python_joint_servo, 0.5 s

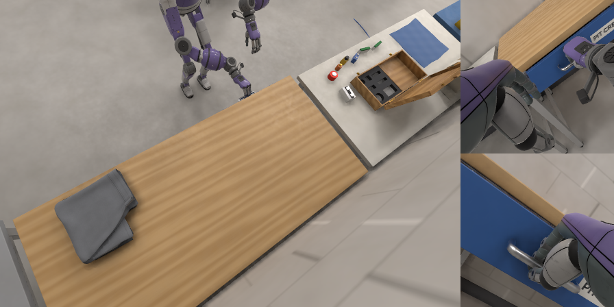R joints 72 10 -74 67 -40 -53 98, 669 8 726, 64 0 -77, 77 0 64, 0, tips 14 39 123, 20 48 124, 5 46 122, -12 48 121. L joints 76 58 -64 141 21 -81 70, 451 146 856, 17 -1 -99, -98 9 -17, 58, tips 15 -10 124, 21 -83 126, 4 -83 125, -12 -84 121. Torso joints 364. Base. Camera 1161 -626 1868, -20 27 -94, 55 82 12
right.servo_j([1.265, 0.181, -1.285, 1.167, -0.696, -0.931, 1.702])
right.gripper.move(0.000)
right.move_thumb(0.014, 0.039, 0.123)
right.move_index(0.020, 0.048, 0.124)
right.move_middle(0.005, 0.046, 0.122)
right.move_ring(-0.012, 0.048, 0.121)
left.servo_j([1.324, 1.016, -1.121, 2.453, 0.365, -1.420, 1.228])
left.gripper.move(0.058)
left.move_thumb(0.015, -0.010, 0.124)
left.move_index(0.021, -0.083, 0.126)
left.move_middle(0.004, -0.083, 0.125)
left.move_ring(-0.012, -0.084, 0.121)
torso.move(0.364)
base.move(0.000, 0.000, 0.000)

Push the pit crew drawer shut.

right.servo_j([1.291, 0.148, -1.272, 1.086, -0.698, -0.887, 1.717])
right.move_thumb(0.019, 0.068, 0.110)
right.move_index(0.019, 0.032, 0.116)
right.move_middle(0.005, 0.042, 0.120)
right.move_ring(-0.012, 0.046, 0.119)
left.move_index(0.021, -0.084, 0.126)
left.move_ring(-0.012, -0.085, 0.121)
